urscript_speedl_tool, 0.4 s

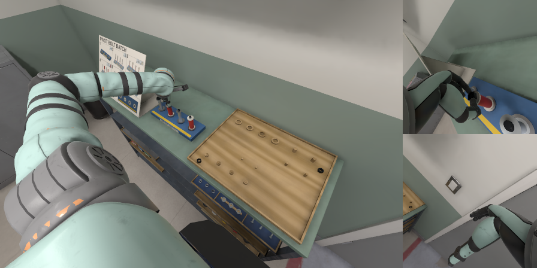R 506 75 -24, 0 100 0, 64 0 76, 81, tips 13 -10 103, 18 89 104, 3 90 105. L -183 491 585, 0 100 0, 47 -1 -89, 7, tips 15 -24 90, 15 -51 91, 5 -37 62. Base. Head 40 47. Camera 583, -4 77 63, 100 6 0

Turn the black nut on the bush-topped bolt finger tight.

speedl(in_tool([0.000, 0.000, 0.000, 0.00, 0.00, 0.00]), a=5) # right
rq_move(0) # right
set_thumb([0.000, 0.000, 0.000]) # right
set_index([0.000, 0.000, 0.000]) # right
set_middle([0.000, 0.000, 0.000]) # right
speedl(in_tool([0.003, -0.002, 0.002, 0.00, -0.01, 0.90]), a=5) # left
rq_move(255) # left
set_thumb([0.000, -0.010, -0.002]) # left
set_index([0.002, 0.008, -0.001]) # left
set_middle([0.000, 0.000, -0.006]) # left
set_base([0.000, 0.000, 0.000])
set_head([0.00, 0.00])
